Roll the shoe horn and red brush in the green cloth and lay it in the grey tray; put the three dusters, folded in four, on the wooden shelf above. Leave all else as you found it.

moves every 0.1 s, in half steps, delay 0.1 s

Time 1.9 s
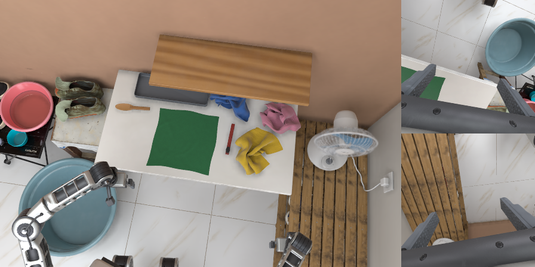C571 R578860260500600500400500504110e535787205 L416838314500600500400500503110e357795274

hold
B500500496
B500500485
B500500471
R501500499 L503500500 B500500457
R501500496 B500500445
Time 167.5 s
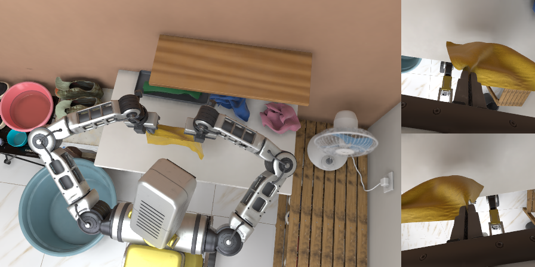C571 R492810353484599503598517486003e562783323 L450811360517598497597483485003e374766337

hold
hold
hold
hold
hold
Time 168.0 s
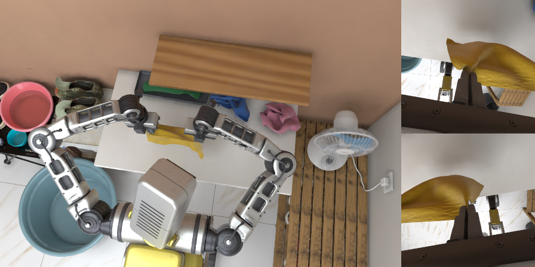C571 R492810353483599503598517486003e562783323 L450811360517598497597482485003e374766337

hold
hold
hold
hold
hold
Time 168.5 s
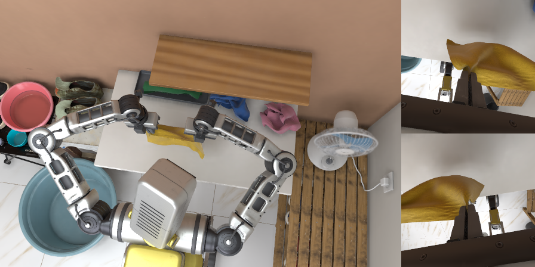C571 R492810353483599503598517486003e562783323 L450811360517598497597482485003e374766337

hold
hold
hold
hold
hold
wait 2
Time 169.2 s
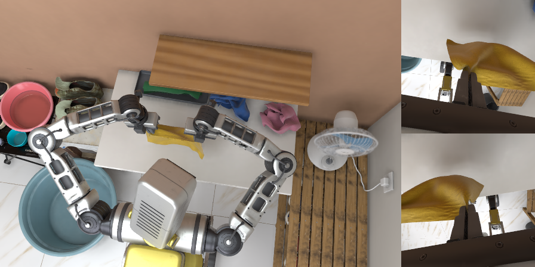C571 R492810353484599503598517486003e562783323 L450811360517598497597482485003e374766337

hold
R500502497 L498502496
R498502493 L498504493
R498506487 L498506487501500501500
R498510479 L496508480
R497516473500500497500 L496514472500500503500
R496518469 L496518469500500503500
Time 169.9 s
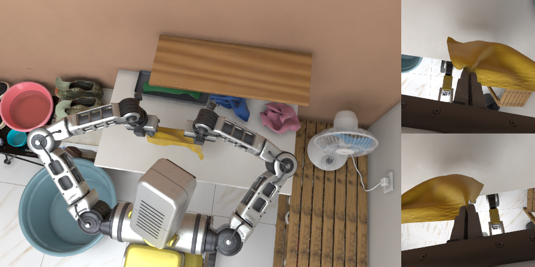C571 R492812351483599503598517486003e563784322 L450812357517599498597483485003e372766336

R496524466498500496500 L494524468500500503500e491496492
R494528465 L494528465
R494530468 L496530466
R496532469 L496532469499500501500
R497536470 L496536472
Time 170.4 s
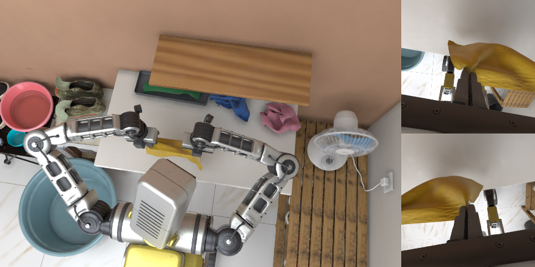C571 R491818342486599503598514486003e564786321 L449819348515599498598485485003e370766335

R496538475 L494538473
R497536486 L498536485
R500532500 L500532500
R504528520501500499500 L504528520503500500500
R506522535 L506522535
